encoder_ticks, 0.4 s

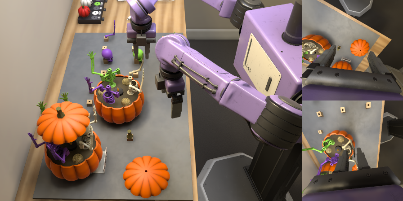R joints 101 59 97 112 -34 -129 24, 457 -234 274, 2 -2 -100, -97 22 -3, 26. L joints 130 21 70 101 96 97 -138, 424 16 292, 0 0 -100, 0 100 0, 94. Torso joints 771. Base. Camera 638 666 1100, -15 -63 -76, -97 25 -2
3197,2717,3148,3323,1661,580,2316,26,3522,2285,2849,3201,3142,3149,474,94,771,0,0,2048

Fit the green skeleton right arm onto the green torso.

3262,2749,3132,3330,1738,532,2332,26,3522,2285,2849,3201,3142,3149,475,94,771,0,0,2048
